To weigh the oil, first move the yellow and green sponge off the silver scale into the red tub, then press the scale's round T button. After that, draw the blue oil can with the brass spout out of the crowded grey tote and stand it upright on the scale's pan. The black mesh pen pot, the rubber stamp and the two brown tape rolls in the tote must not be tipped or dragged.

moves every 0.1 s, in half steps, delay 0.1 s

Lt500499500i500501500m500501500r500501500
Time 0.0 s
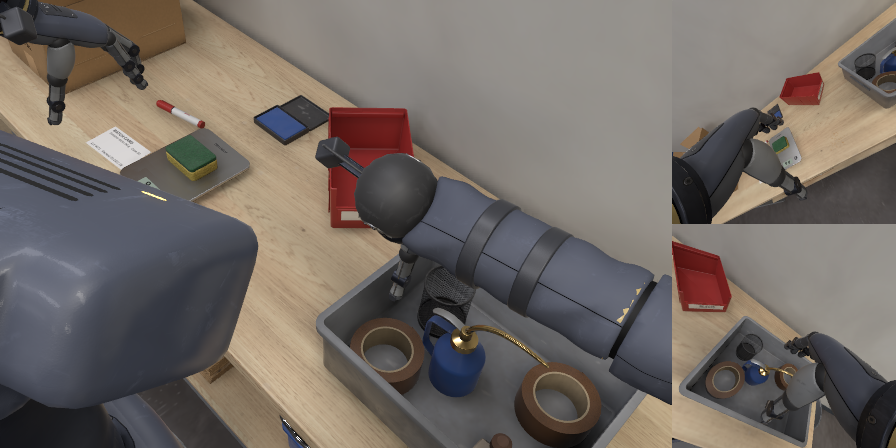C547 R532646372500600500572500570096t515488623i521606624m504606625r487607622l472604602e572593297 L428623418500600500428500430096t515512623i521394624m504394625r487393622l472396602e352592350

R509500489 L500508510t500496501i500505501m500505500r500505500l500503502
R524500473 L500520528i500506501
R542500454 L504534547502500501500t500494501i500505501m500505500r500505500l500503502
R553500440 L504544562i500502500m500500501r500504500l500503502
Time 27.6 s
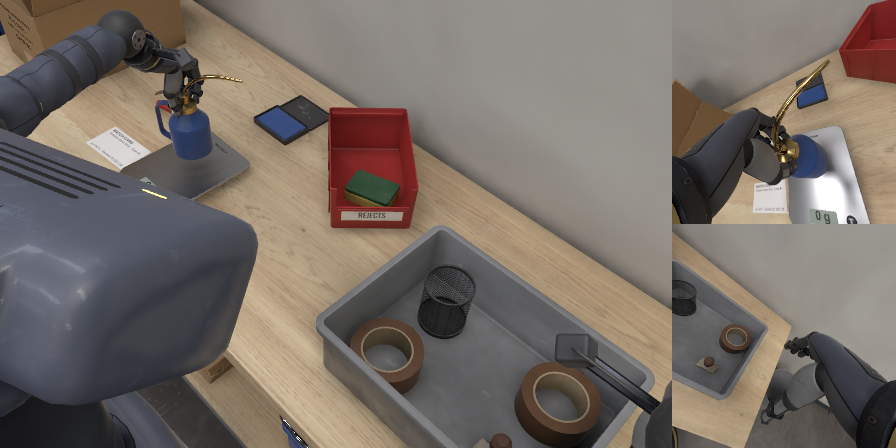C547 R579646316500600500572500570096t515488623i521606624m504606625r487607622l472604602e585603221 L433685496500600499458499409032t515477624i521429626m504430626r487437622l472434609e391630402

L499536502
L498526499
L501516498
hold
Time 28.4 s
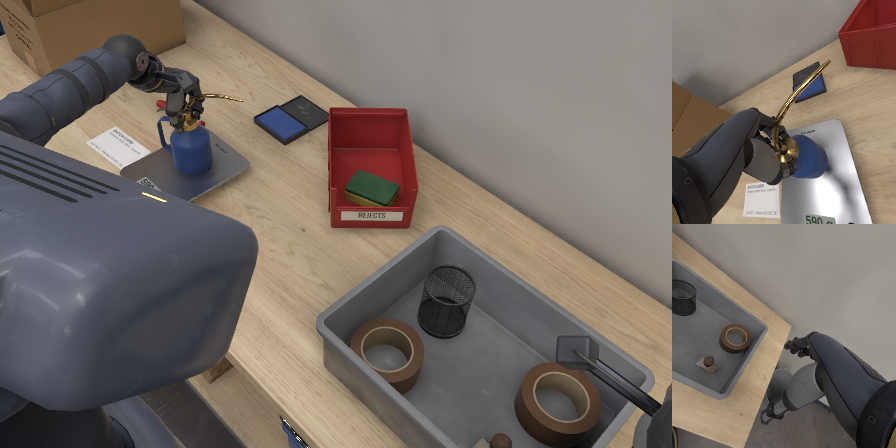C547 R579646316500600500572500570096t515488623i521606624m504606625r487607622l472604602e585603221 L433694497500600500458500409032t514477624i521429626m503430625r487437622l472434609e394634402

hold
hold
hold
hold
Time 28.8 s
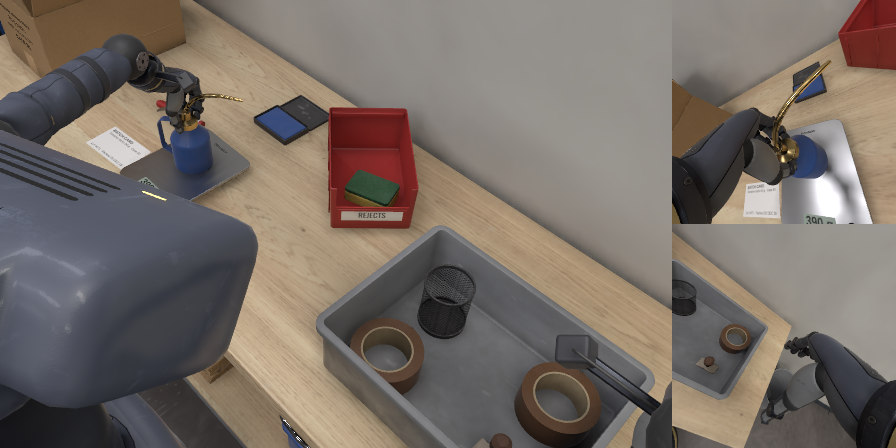C547 R579646316500600500572500570096t515488623i521606624m504606625r487607622l472604602e585603221 L433694497500600500458500409032t514477624i521429626m503430625r487437622l472434609e394634402

L500498500
hold
hold
Lt502475492i500516496
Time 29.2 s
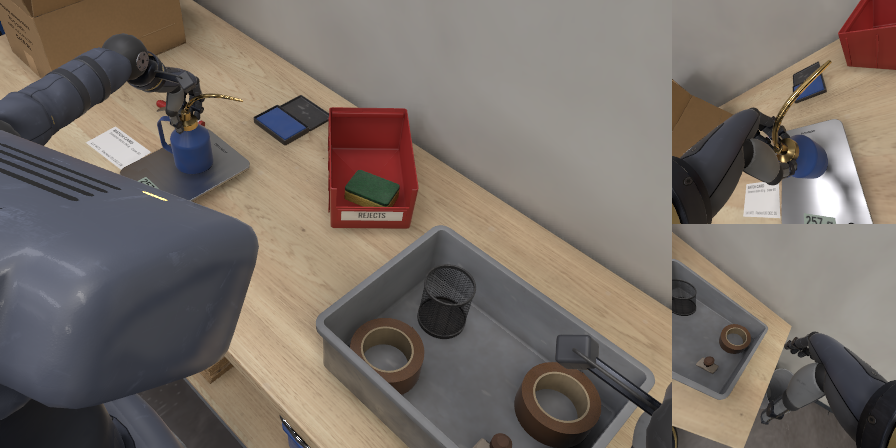C547 R579646316500600500572500570096t515488623i521606624m504606625r487607622l472604602e585603221 L433694497500600500458500409032t514477624i521429626m503430625r487437622l472434609e394634402

L500500500t501488497i500508498m500505498
Lt500501500i499500500m500499500
Lt500501500i499498500m500498500r500498500l500498500
Lt500502500i500497500m500497500r500496500l500496500
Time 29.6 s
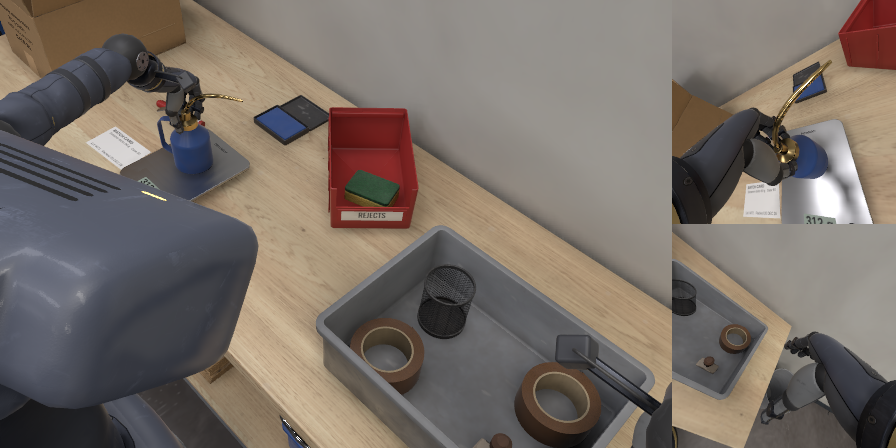C547 R579646316500600500572500570096t515488623i521606624m504606625r487607622l472604602e585603221 L433694497500600500458500409034t514478624i521429626m503430625r487437622l472434609e394634402

Lt500503500i500496500m500496500r500495500l500495500
Lt500508500i500492500m500492500r500487500l500487500
Lt500513500i500488500m500487500r500481500l500485500
Lt501510500l501488500
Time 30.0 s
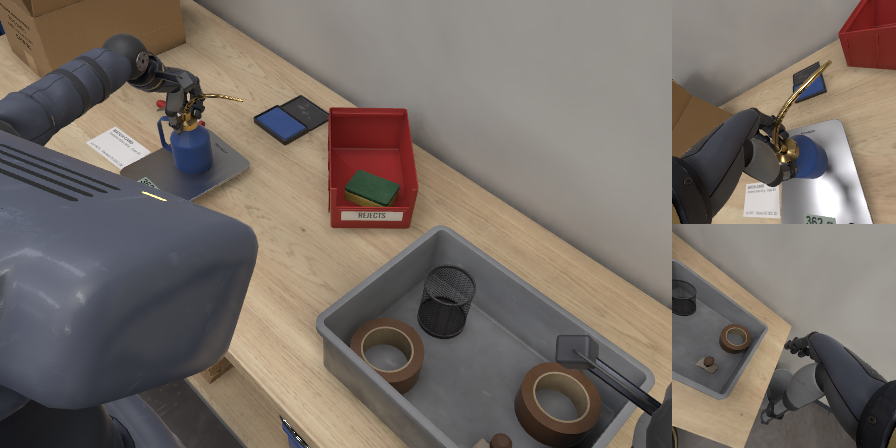C547 R579646316500600500572500570096t515488623i521606624m504606625r487607622l472604602e585603221 L433694497500600500458500409043t514482624i520424626m503425626r487430622l472427609e394634402

Li500495500m501494500
Ll501497500
Ll500497500
Ll500497500
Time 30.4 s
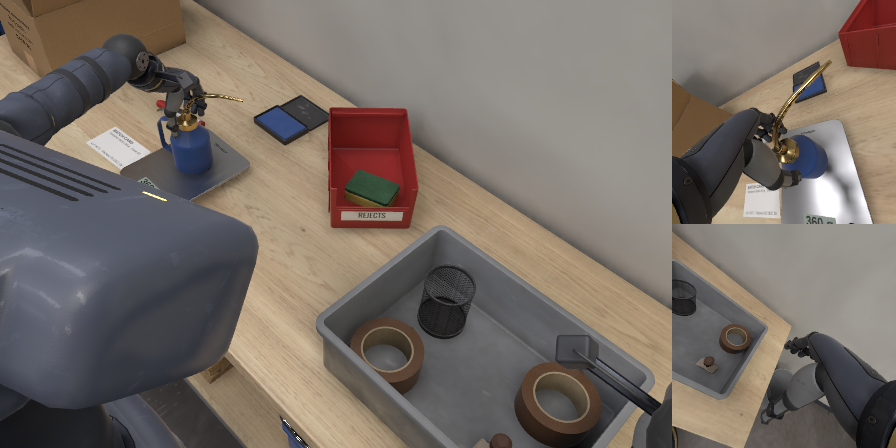C547 R579646316500600500572500570096t515488623i521606624m504606625r487607622l472604602e585603221 L433694497500600500458500409063t515492624i521415626m504415626r487414622l473414609e394634402

L500488500
L498472499
L498450499
L501432498
L500414500
